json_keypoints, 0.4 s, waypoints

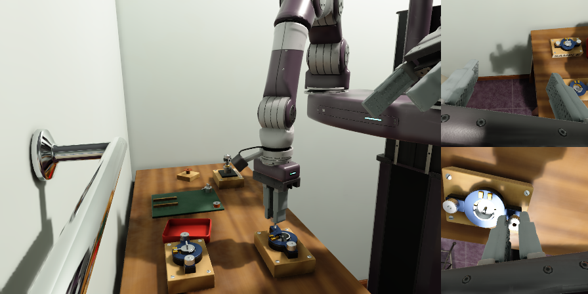R 391 44 78, 0 0 -100, 18 -98 0, 16. L 390 310 350, 76 -13 -63, -35 -91 -22, 94. Base. Camera 764 601 401, -39 -89 -25, -91 41 -2
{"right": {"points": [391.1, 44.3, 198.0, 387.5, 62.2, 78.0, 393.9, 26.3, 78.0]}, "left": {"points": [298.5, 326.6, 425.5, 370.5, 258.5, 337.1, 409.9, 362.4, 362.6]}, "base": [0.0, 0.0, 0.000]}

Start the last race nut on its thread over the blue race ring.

{"right": {"points": [391.1, 44.6, 186.9, 388.5, 57.7, 66.9, 393.1, 31.4, 66.9]}, "left": {"points": [298.4, 326.7, 425.4, 370.5, 258.8, 336.9, 409.9, 362.6, 362.6]}, "base": [-0.2, -0.1, 0.000]}
